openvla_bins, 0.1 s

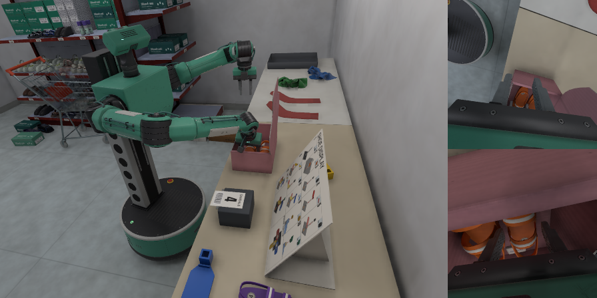R 122 7 1240, 12 54 83, -97 -12 22, 64. L 110 -286 1326, 9 83 55, 99 0 -16, 36. Base. Camera 1524, -9 -83 -55

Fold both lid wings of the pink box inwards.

126 113 118 128 128 128 148 135 126 124 128 129 129 84 128 128 128
